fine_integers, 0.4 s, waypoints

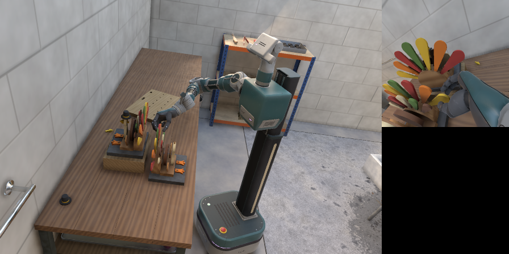R 539 -79 132, 41 79 -46, 88 -47 -2, 22, tips 15 28 125, 24 66 125, 6 65 125, -10 40 66, -21 39 60. Base. Camera 948 1086 960, -37 -75 -54, -92 37 13
53851,-7864,13165,-19782,-11793,-11834,2236,1459,2803,12486,2388,6552,12536,634,6526,12534,-999,4035,6572,-2129,3908,5974,0,0,0

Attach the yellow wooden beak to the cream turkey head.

51959,-11486,20866,-19774,-11804,-11835,2258,1463,2725,12484,2392,6558,12535,632,6535,12534,-1008,3974,6514,-2131,3934,5944,1,-6,0
